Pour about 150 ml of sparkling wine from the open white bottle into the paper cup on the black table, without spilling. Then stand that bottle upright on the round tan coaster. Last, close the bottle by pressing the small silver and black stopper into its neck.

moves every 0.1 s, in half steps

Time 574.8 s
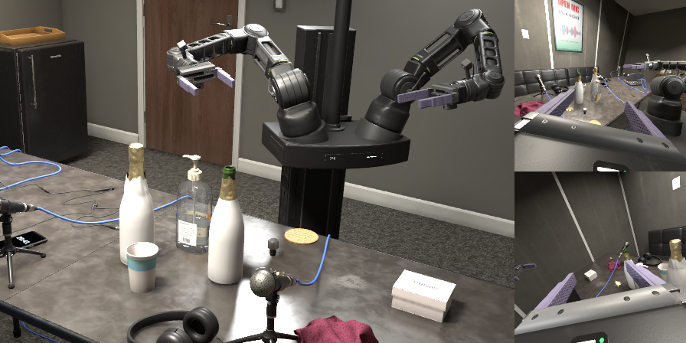C520 R473600704550513415414514451110e500580819 L612600693405517472474511596110e682555789

hold
R502500499
R504504496502498504500
R509512491504494509500
R514520484505490515500
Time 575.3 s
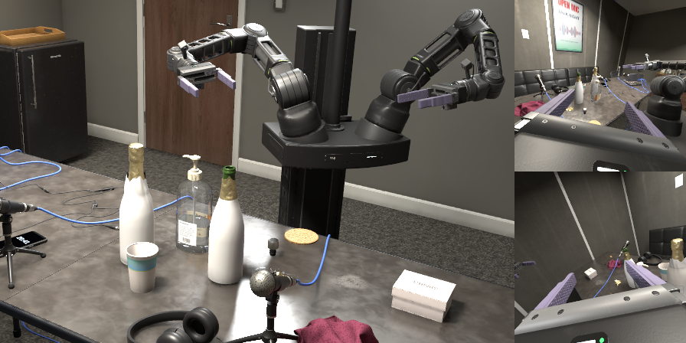C520 R474601703552516416414512450110e499579818 L612600693405517472474511596110e682555789

R520530481508486521500e482476478
R527538478510482529500e478466469
R530546476511476535500e475462463
R535552476513470538500e470458454
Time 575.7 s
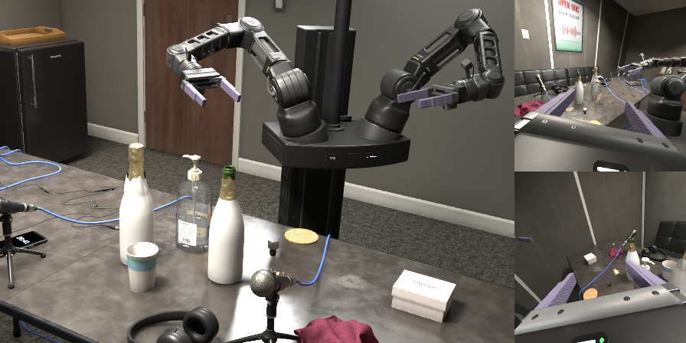C520 R479609698558533425421499438110e494573812 L612600693405517472474511596110e682555789

R536558478513464543500e470454445
R538562481513458547500e471450438
R538566486512452550500e476448429
R535570489511444553500e478446421
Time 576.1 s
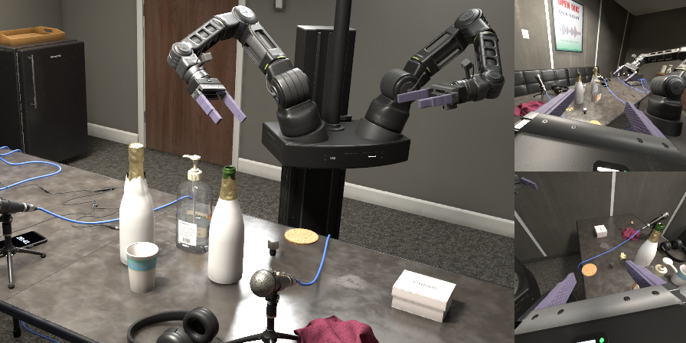C520 R487623694562560449448482416110e487562799 L612600693405517472474511596110e682554789

R530570492510436555500e485446411
R522566495510430555500e493444405
R516562501510424555500e502446401
R509556500509416554500e513448397
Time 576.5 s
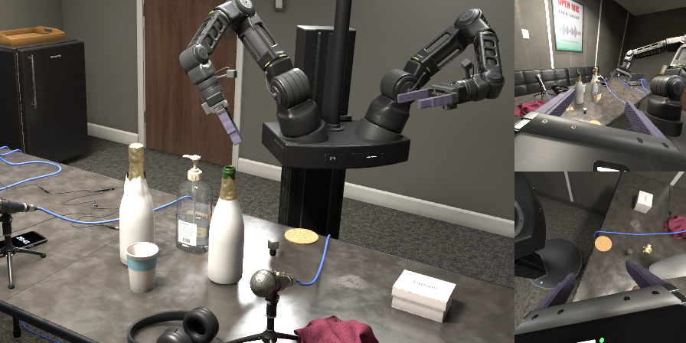C520 R492638693548586485508479403110e485550778 L612600693405517472474511596110e682554789

R503550496509410554500e525454394
R496540491510406551500e537458394
R490530485513404547500
R488522477516400546500
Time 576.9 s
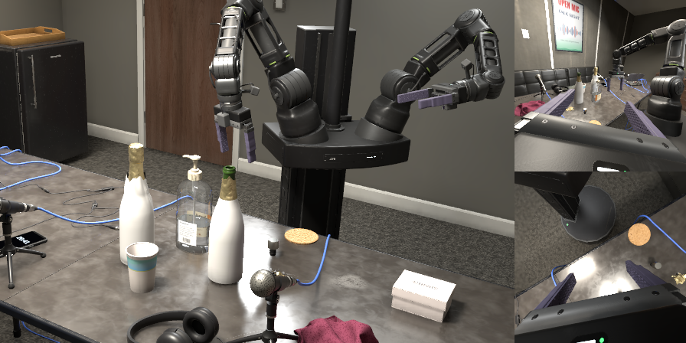C520 R492648691511598516575503434110e492541754 L612600693405517472474511596110e682555789

R489514470518398545500
R491506460521400541500
R496498453524402539500
R504494446526404538500e587492432
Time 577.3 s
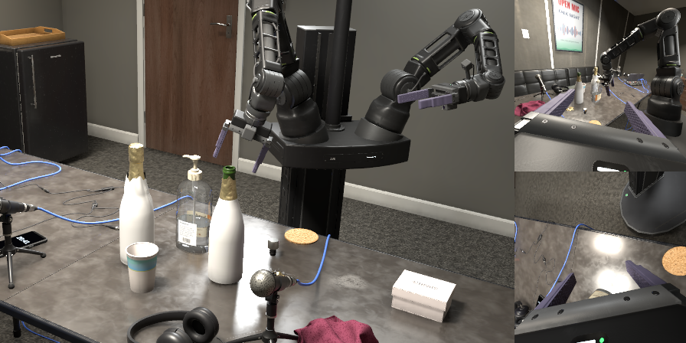C520 R490649682463590522593536507110e509537734 L612600693405517472474511596110e682555789

R512490443528408538500e594498442
R519488439530412537500e594504451
R528488439531418536500e591510459
R535488440531424536500e589512469
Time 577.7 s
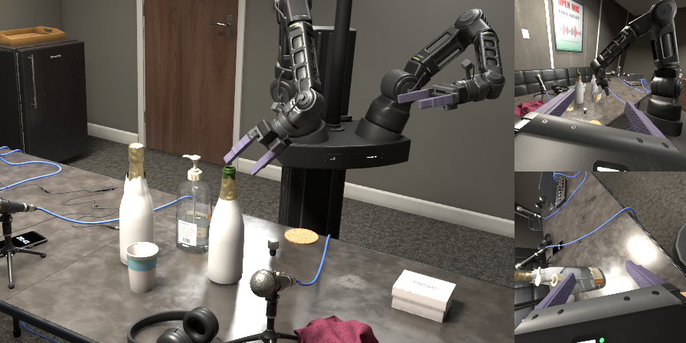C520 R494647668430572504553547570110e529537722 L612600693405517472474511596110e682555789

R539490444529432535500e585516478
R542492450527438531500e578516486
R543494456526444529500e571518489
R542496463523452529500e563518493
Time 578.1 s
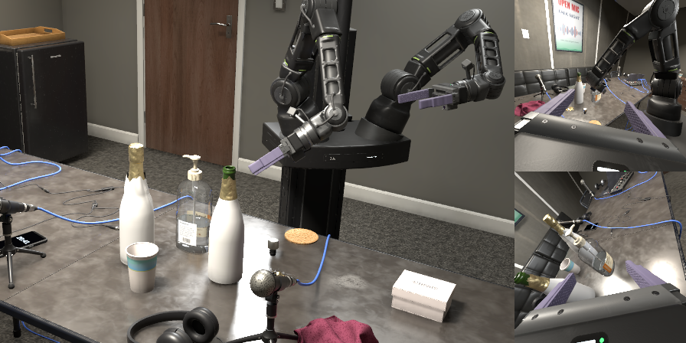C520 R504646656418554481501535594110e547541718 L612600693405517472474511596110e682554789

R538498470522460525500e555518497
R532500475517466521500e545516500
R527500482513474516500e534512501
R521500487511482513500e525510501
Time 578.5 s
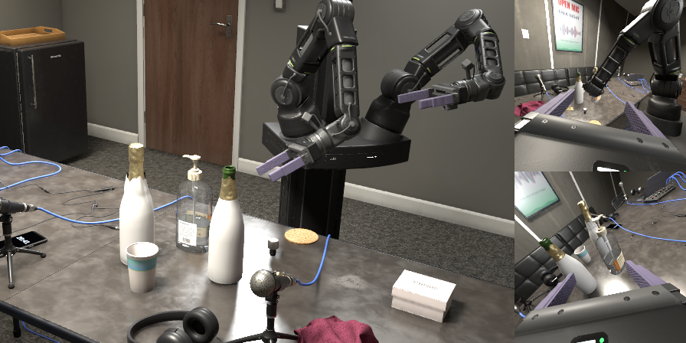C520 R511646651417544466472520594110e557544718 L612600693405517472474511596110e682554789

R512500492506488508500
R504500498 L498498501
R501500502500498500500
hold
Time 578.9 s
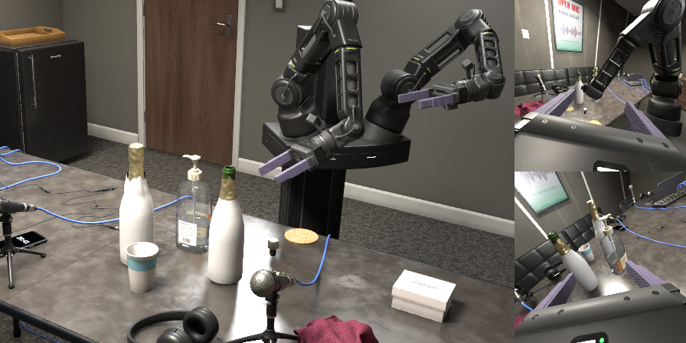C520 R513646649417542462466515593110e559545718 L612600693405517472474511596110e682555789

hold
hold
hold
R496498502
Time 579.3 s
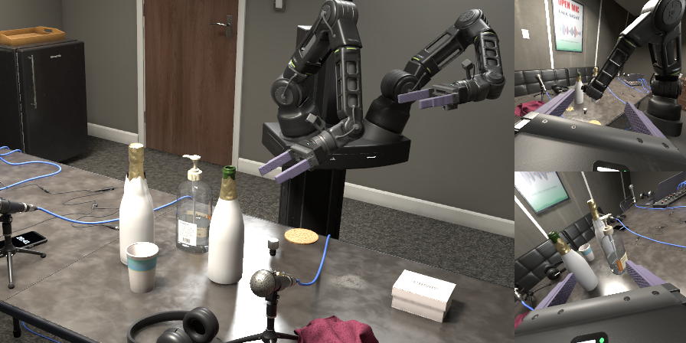C520 R513646649417542462466515593110e559545718 L612600693405517472474511596110e682555789

R495498503
hold
hold
R498500501
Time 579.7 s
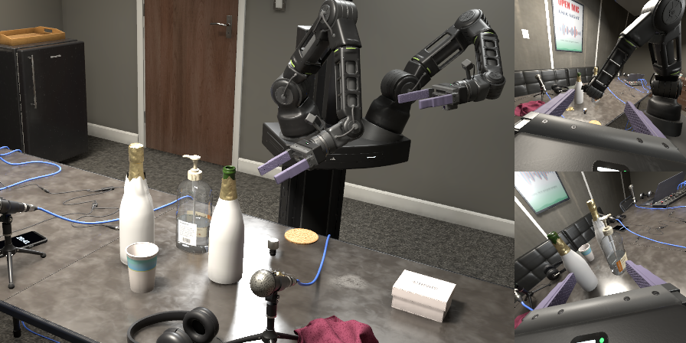C520 R513646650417542462466516593110e559545718 L612600693405517472474511596110e682555789

R496506493
R496512484499498503500
R492522470499494507500
R489532456501490511500
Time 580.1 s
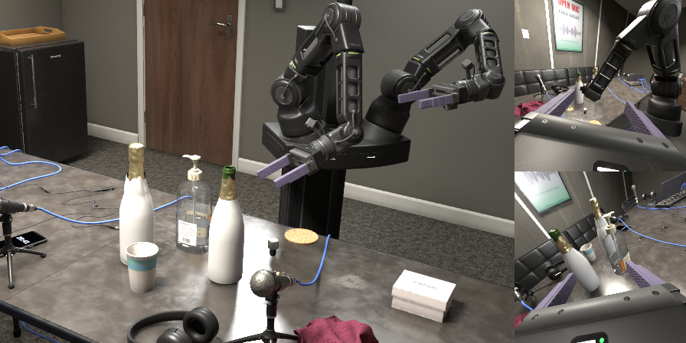C520 R512649646417539461464515592110e562549715 L612600693405517472474511596110e682555789

R488542441502486517500
R486546431500480522500
R482550428501478524500
R480550429501478524500
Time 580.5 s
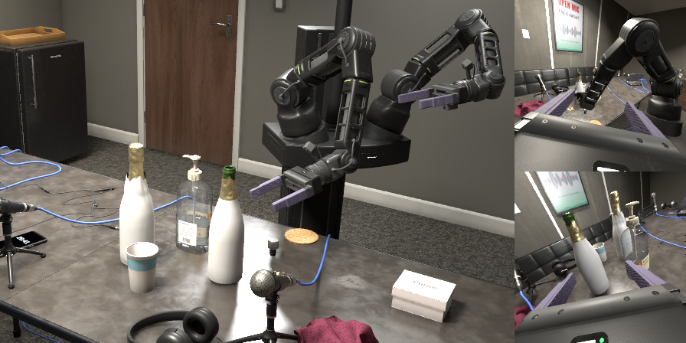C520 R509659631417527451451507587110e572566704 L612600693405517472474511596110e682554789

R477544440501482520500
R475536454500486513500
R478524471499490507500
R483514484
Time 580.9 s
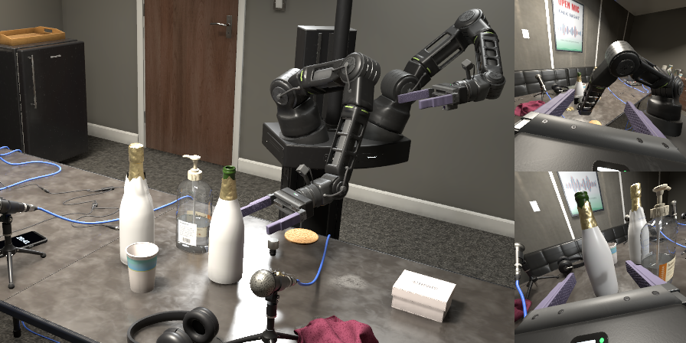C520 R504667620420517443442500581110e575581697 L612600693405517472474511596110e682554789

R490506494
hold
hold
hold
